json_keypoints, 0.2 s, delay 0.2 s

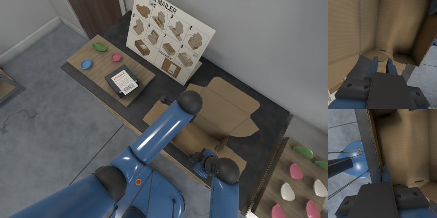R 412 15 38, 0 25 -97, 100 2 1, 7. L 514 168 90, 8 1 -100, -100 0 -8, 27. Base. Camera 308 146 726, 28 16 -95, 61 -79 5
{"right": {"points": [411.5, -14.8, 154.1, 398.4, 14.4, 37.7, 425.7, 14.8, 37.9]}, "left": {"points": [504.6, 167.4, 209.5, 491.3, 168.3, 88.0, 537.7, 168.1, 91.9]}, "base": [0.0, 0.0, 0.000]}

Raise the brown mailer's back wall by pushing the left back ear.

{"right": {"points": [411.9, -14.2, 147.0, 401.6, 14.6, 30.5, 422.3, 14.7, 30.5]}, "left": {"points": [481.2, 167.7, 190.5, 466.4, 168.4, 69.2, 512.3, 168.4, 72.3]}, "base": [0.1, 0.0, 0.000]}
